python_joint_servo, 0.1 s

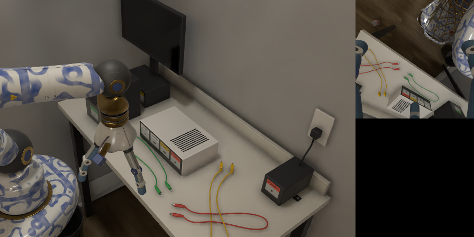R joints -28 -38 -60 119 -32 84 -112, 200 -255 349, 0 0 -100, 0 100 0, 142, tips 0 -82 147, 71 41 147, -71 41 147. Torso joints 528. Base. Camera -189 -778 1000, 59 53 -61, 69 -72 4
arm.servo_j([-0.485, -0.658, -1.040, 2.077, -0.560, 1.458, -1.948])
arm.gripper.move(0.142)
arm.move_thumb(0.000, -0.082, 0.147)
arm.move_index(0.071, 0.041, 0.147)
arm.move_middle(-0.071, 0.041, 0.147)
torso.move(0.528)
base.move(0.000, 0.000, 0.000)

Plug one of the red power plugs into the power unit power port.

arm.servo_j([-0.497, -0.652, -1.053, 2.087, -0.561, 1.439, -1.945])
arm.move_thumb(0.000, -0.079, 0.147)
arm.move_index(0.068, 0.039, 0.147)
arm.move_middle(-0.068, 0.039, 0.147)
